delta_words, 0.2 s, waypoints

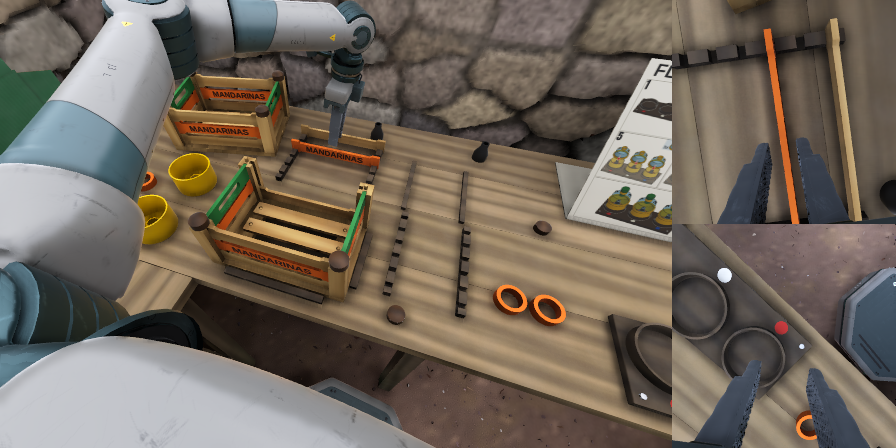R 534 343 52, 0 100 0, -96 0 -29, 46. L -3 479 641, -13 99 4, 31 0 95, 26. Base. Head 24 53. Camera 560, 0 80 59, 100 0 0

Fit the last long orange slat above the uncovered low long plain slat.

R right 0 tipaway 0 L down 2 tipaway 0 B500499499
